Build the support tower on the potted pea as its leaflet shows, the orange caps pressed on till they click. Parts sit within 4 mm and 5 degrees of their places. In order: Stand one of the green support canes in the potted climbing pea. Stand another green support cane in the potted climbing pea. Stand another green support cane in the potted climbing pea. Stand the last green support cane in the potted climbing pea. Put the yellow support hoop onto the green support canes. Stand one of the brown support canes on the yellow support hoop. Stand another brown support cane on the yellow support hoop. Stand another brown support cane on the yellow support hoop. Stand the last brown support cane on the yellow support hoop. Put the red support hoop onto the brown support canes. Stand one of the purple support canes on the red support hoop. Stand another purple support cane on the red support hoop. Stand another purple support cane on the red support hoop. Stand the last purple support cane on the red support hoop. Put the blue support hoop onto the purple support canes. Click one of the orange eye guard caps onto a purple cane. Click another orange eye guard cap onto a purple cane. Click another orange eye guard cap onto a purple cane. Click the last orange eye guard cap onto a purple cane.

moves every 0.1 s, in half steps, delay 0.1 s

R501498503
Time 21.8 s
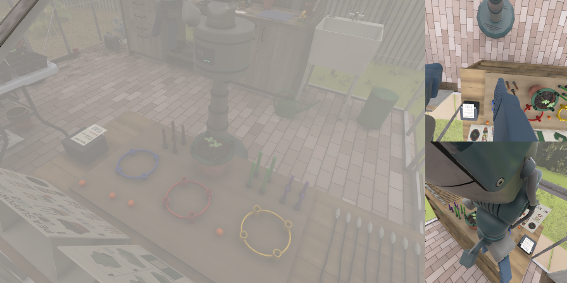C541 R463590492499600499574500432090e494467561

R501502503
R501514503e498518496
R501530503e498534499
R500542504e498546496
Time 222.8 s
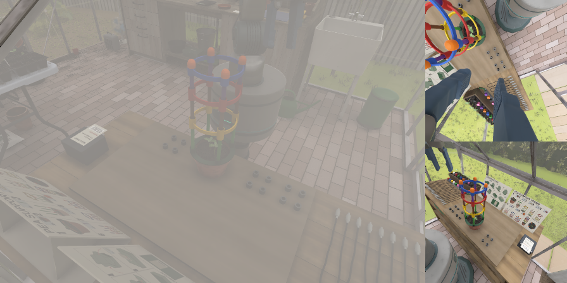C541 R555558414507597475597499525049e538481523

R546494503
R528496504
R519498503
hold
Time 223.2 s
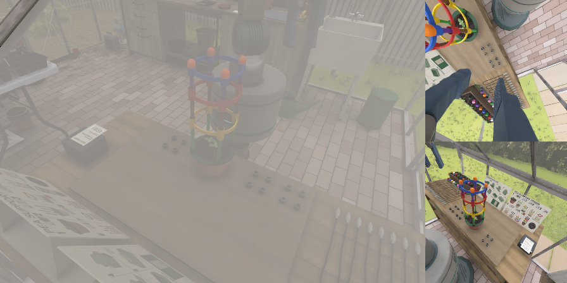C541 R566556414508596475597499525049e536481521

hold
hold
R501498503500500500500
hold
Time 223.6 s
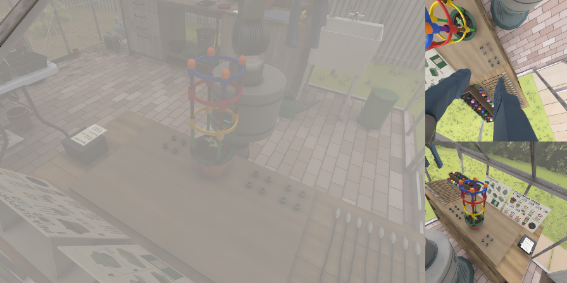C541 R567557414508596475597498525049e536481521

hold
hold
hold
hold
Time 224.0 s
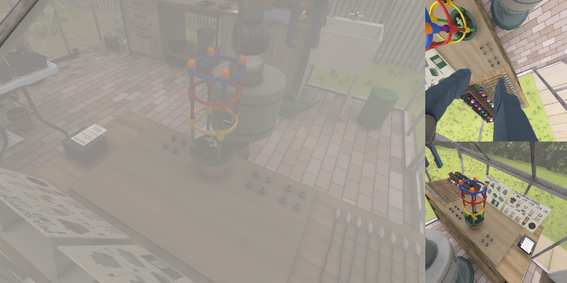C541 R567557414508596475597498525049e536481520

hold
hold
hold
hold
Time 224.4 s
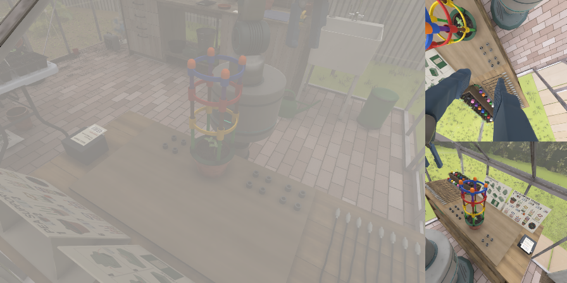C541 R567557414508596475597498525049e536481520

done
